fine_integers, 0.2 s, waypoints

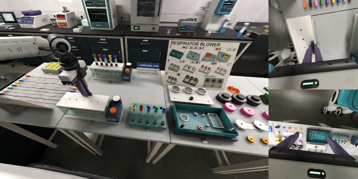R 320 -380 367, 0 0 -100, 0 100 0, 128. L 455 331 127, 0 -1 -100, 100 4 -1, 11. Base. Head 9 46. Camera 150 13 516, 69 11 -71, 16 -99 0
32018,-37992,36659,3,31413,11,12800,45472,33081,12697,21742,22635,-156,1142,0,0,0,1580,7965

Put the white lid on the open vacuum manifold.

31982,-38019,36664,2,31413,15,12800,45470,33082,12692,21738,22632,-157,2642,-4,1,2,1591,7963
